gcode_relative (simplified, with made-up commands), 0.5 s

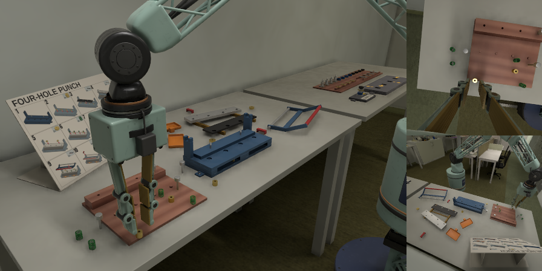R 908 -388 63, -1 -1 -100, -100 0 1, 29. Base. Camera 1211 103 486, -66 -65 -39, -70 71 0

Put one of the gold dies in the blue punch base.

G91 G1 X0.3 Y0.7 Z-4.2 A-0.1 B0.3 C0.0 S29.3
